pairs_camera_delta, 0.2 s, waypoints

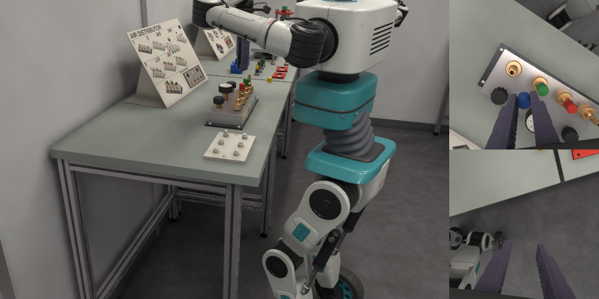R 369 -394 1683, -2 90 43, 63 -32 71, 40. L 64 -306 1498, -2 91 42, 44 39 -81, 20. Base. Camera 1390, 2 -90 -43

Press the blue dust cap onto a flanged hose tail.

R: position x=+0 y=+0 z=+0 rotation rx=-0.1 ry=-0.1 rz=+0.4 | L: position x=+30 y=-9 z=+31 rotation rx=+0.6 ry=-0.1 rz=+0.7 grip=-10 | base forward=+0 left=+0 turn_left=+0.0
